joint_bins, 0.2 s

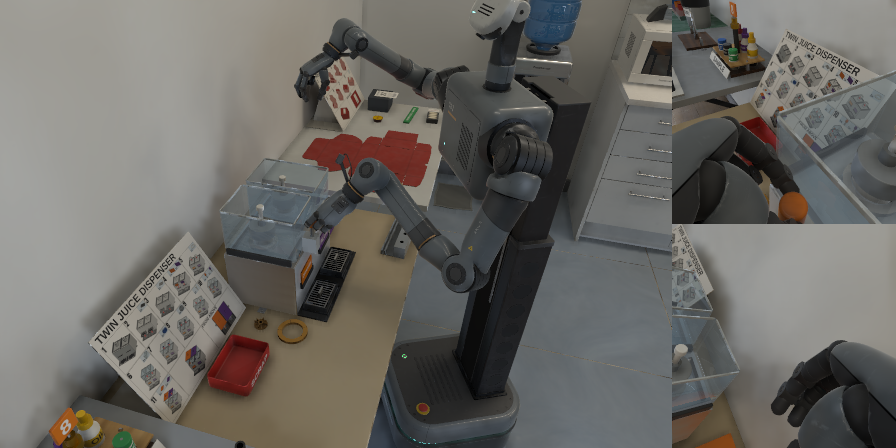R joints -16 67 41 129 79 -82 11, 451 -430 500, 8 2 -100, 98 18 8, 31, tips 16 23 123, 26 70 125, 6 71 124, -13 40 66. L joints 18 16 -55 115 -18 -93 121, 506 -20 298, 38 -47 -80, -66 -74 12, 7, tips 16 -29 123, 25 -61 124, 6 -45 63, -14 -43 56. Torso joints 767. Base. Camera 644 1095 1115, -14 -79 -59, -99 17 1

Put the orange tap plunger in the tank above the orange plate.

128 128 128 128 128 128 128 82 128 128 128 128 128 128 128 128 128 128 128 128 128 128 128 128 128 128 128 0 129 129 128 128 128 128 128 128 128 128 128 128 128 128 128 128
